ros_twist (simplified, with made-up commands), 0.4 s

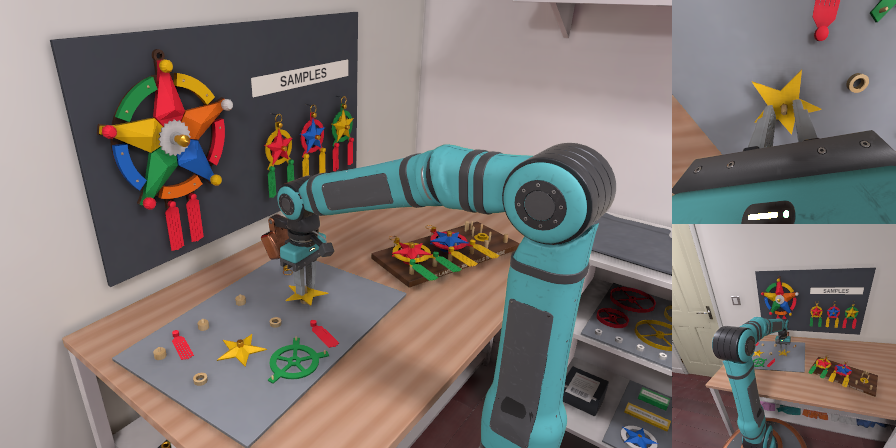R 555 -185 50, 0 0 -100, 24 97 0, 26. Camera 85 719 708, 36 -82 -44, -92 -39 -1

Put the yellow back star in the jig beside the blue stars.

twist: {linear: {x: -0.001, y: 0.000, z: -0.002}, angular: {x: 0.00, y: 0.00, z: 0.00}}
gripper: {position: 0.000}
